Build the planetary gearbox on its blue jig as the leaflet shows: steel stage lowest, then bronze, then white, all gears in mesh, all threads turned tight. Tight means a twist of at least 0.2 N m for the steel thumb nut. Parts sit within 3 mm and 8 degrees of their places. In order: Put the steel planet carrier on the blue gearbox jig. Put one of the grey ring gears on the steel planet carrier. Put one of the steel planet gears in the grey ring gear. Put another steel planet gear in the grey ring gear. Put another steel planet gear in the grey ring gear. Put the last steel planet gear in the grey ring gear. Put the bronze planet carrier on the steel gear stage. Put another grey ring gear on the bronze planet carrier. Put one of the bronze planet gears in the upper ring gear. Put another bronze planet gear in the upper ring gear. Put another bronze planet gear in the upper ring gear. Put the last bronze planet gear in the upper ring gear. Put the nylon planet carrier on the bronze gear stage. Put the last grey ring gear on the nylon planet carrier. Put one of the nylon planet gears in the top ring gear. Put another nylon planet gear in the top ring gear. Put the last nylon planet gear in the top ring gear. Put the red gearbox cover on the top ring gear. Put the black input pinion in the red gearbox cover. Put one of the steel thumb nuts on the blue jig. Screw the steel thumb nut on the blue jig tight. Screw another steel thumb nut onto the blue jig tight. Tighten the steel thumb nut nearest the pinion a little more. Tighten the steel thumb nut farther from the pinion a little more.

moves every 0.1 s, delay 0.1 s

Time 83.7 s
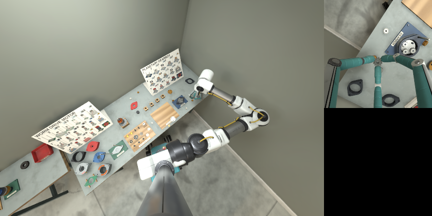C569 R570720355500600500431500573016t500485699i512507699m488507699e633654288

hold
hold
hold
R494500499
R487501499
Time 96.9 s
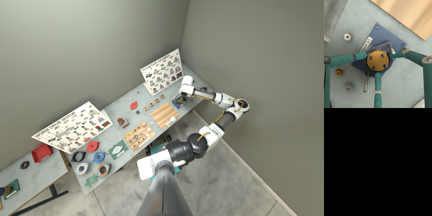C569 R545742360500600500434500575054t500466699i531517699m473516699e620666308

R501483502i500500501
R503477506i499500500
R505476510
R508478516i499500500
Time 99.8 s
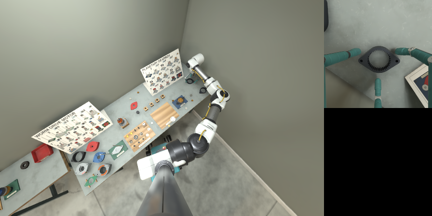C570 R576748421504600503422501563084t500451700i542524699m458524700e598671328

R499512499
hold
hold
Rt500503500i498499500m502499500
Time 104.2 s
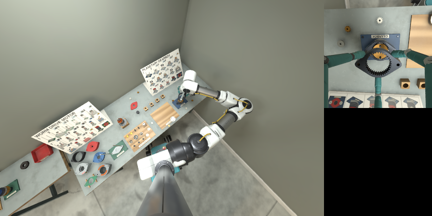C569 R545724360501600505401501487065t500462698i533520699m465521699e621661307

hold
hold
hold
hold
hold
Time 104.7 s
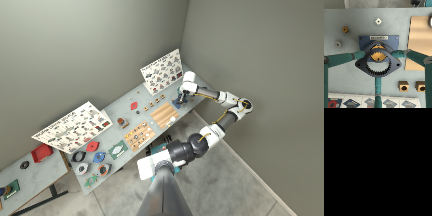C569 R545726359501600504401501486065t500462698i533520699m465521699e621662307

R500500499
R501502499500500501500
R501504499
R500506499
R499512499
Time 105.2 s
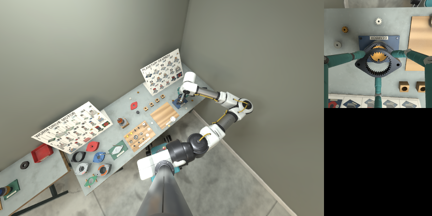C569 R545727359500600504401500486065t500462698i533520699m465521699e622662306

R499519499t500513498i477491495e503501496
R499527499e502502497
R500531499
R499528498
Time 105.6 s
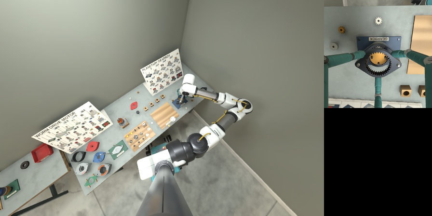C569 R545734359500600504401500486065t500462699i533520699m465521699e622663306

R499521499
R499511499501500501500
R499505499t500510499i483494497m517491497
Rt500503500i494498499m506497499
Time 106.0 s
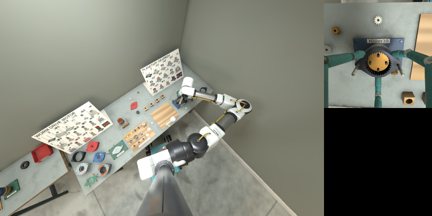C569 R545741359499600504401500486065t500462699i533520699m465521699e622664306

R499499498500500500500t500499500i501500500m499500500
Rt500499500i501501500m499500500
Rt500498500i501501500m499501500
Rt500498500i502501500m499501500
Rt500494500i505503500m496503500
Rt500494500m495502500
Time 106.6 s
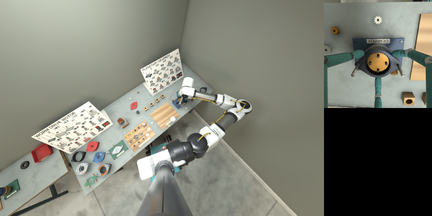C569 R545741359499600504401500486071t500459699i535521699m463522700e622664306

Rm497501500
hold
Rt500499501i501500500m501500500
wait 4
R500499499
hold
hold
R500490499t500502500i498499500m502498500
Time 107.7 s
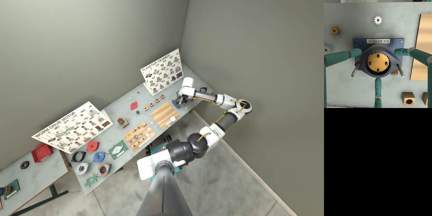C569 R545741359499600504401500486081t500453700i540523699m459524700e622664306

R502481499t500507499i492495499m508495499
R505472500t500505500i496498500m504497500
R510468500t500504500i495497500m505497500
R516469501t500510499i489494499m511494499
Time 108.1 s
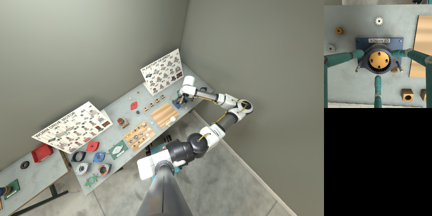C569 R546736359499600504401500486069t500458699i535520699m465520699e623663305

R522473501t500505500i496498501m504498500
R527478503499501500500t500502500i499499500m502499500
R533484503t500506499i494496499m507496499
R537490504t500501500i500499500m500500501
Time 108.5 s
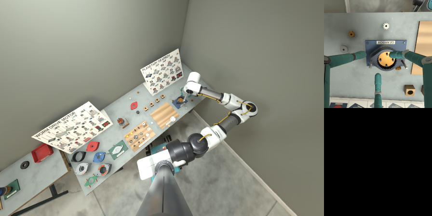C569 R552729360499600504401500486057t500464699i530517699m470517699e626660301

R540495505499501499500t500505499i494496499m506497499
R540502505t500500501i500500501m500500501
R537508504499501499500t500504501i497499501m504498500
R532515504499501499500t500503501i498499501
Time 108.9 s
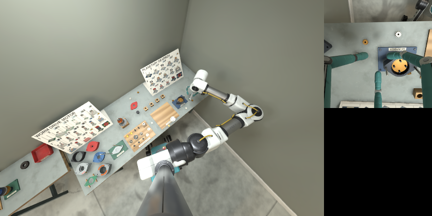C569 R564727362499600503401500487046t500469699i525514698m475515699e629657295

R526520503499501499500t500505500i496498500m504498500
R520525502499501500500t500505500i496498500m503498500
R515530501499501500500t500504499i496498499m504498499
R510532500499501500500t500509498i489494497m510494497
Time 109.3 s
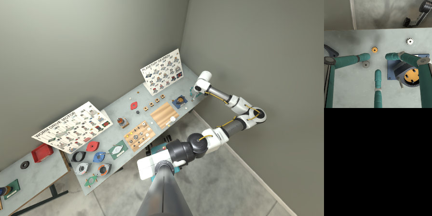C569 R574734363500600501401500488036t500475700i521512699m479512699e631657291

R506533500t500504500i498499500m502498500
R502529500500501499500t500504499i496497499m504497499
R501523499t500498501i503502502m497502502
Rt500499501i502501501
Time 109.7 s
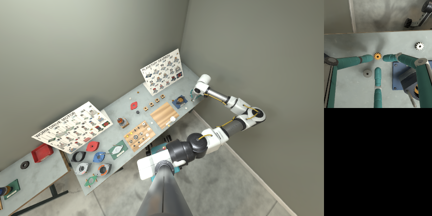C569 R576744364500600500401500489024t500481698i516509698m484509698e631658290

R499506498
R499501499
hold
hold
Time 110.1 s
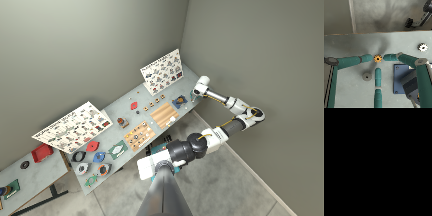C569 R576747364500600500401500490028t500479700i518510699m482510699e631658291

R499505499
R499512500500499500500
R499516500
R499516500
R499510499
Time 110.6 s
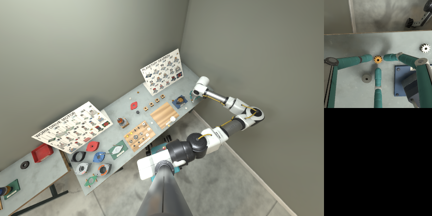C569 R576750364500600500401500489028t500479700i518510699m482510699e631659292

hold
hold
Rt500503500i498499500m502499500
Rt500505500i496498500m504497500
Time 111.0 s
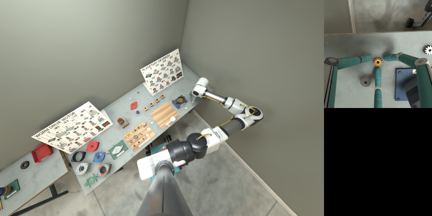C569 R576753364500600500401500489028t500479700i518510699m482510699e630660292

Rt500505500
Rt500505500i496498500m504498500
Rt500505500i496498500m504498500
Rt500506500i496498500m504498500
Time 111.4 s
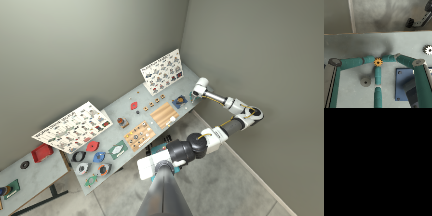C569 R576753364500600500401500489017t500486700i513508700m487508700e630660292

R499499499t500503499i497498499m504497499
Rt500504498i495496498m506496498
Rm506496497
hold
Ri495497498m504497498
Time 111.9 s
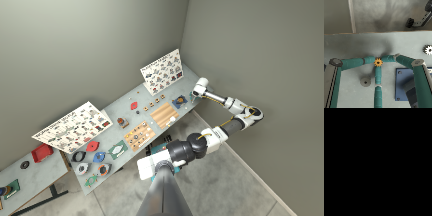C569 R576753364500600500401500489016t500486700i513507700m488508699e630660292

hold
hold
R499493499
R499486498
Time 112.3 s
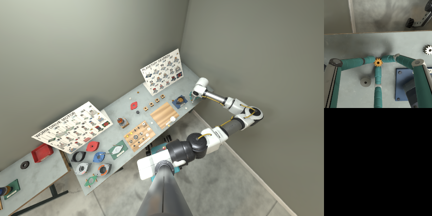C569 R576753364500600500401500489016t500486700i512508699m487508699e630660292

R497475498500499500500
R494466497
R490462497500498500500
R486462496499498500500
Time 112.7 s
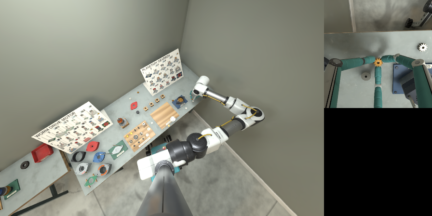C569 R576747364500600500401500488016t500486700i512508699m487508699e631659291

R482465494499498500500
R477469493499498500500
R472473492500498500500
R467478490500497500500
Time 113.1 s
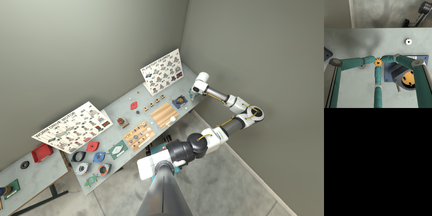C569 R570735362500600500401500486016t500486700i512508699m487508699e630658293

R460483489
R456487488499497500500e488504522
R457494488
R462500489499498500500
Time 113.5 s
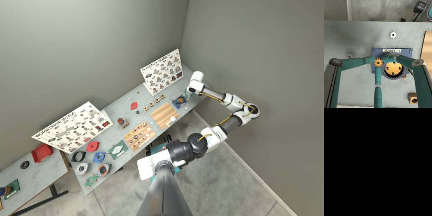C569 R558730359500600499401500483016t500486700i512508699m487508699e627660298

R470508491
R478514493
R487517495
R493516497
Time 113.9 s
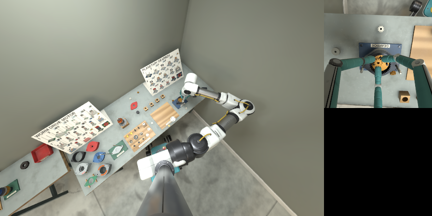C569 R549733357500600499402500482016t500486700i512508699m487508699e623661304

R497511498
R499506498
hold
hold
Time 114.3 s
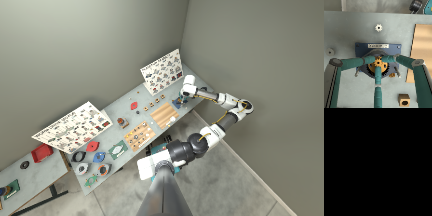C569 R548737356500600499402500482016t500486700i512508699m487508699e623663305

hold
R499500499501499500500
R499501498
R499503498500499499500
R499503498500499499500
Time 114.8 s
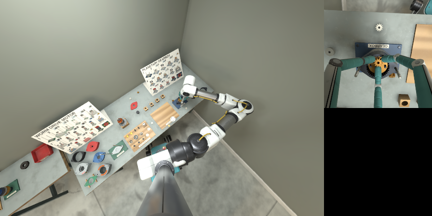C569 R548737356500600499402500481016t500486700i512508699m487508699e623663305

R499502499
Rt500503499i496498499m503497499
Rt500501500i499499500m501499500
Rt500499500i501500500m499500500
